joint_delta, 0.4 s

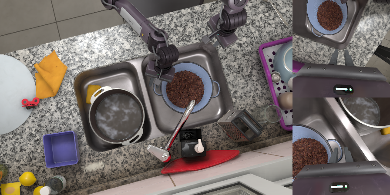R joints 25 17 -26 94 11 -98 39, 596 -231 96, 33 -30 -89, -50 -86 11, 20. L joints 134 8 -129 92 -51 40 101, 516 17 272, 5 -8 -100, -96 -28 -2, 20. Torso joints 679. Camera 777 -325 1449, -10 3 -99, 25 97 1

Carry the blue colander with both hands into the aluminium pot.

R501499501500500498499480 L500500500500500500501500
